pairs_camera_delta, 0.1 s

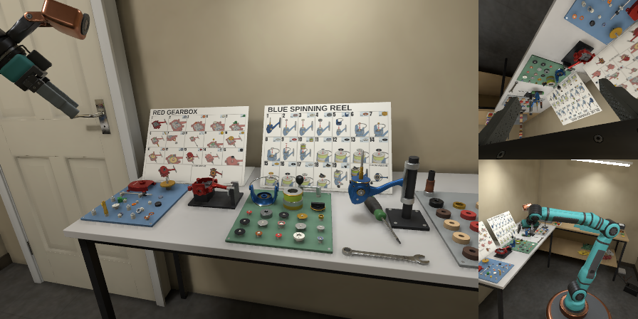R -355 -109 609, 59 61 53, -48 -26 84, 110. Base. Camera 430, -7 -94 -33

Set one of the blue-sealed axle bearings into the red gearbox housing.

base forward=+19 left=-52 turn_left=+3.2
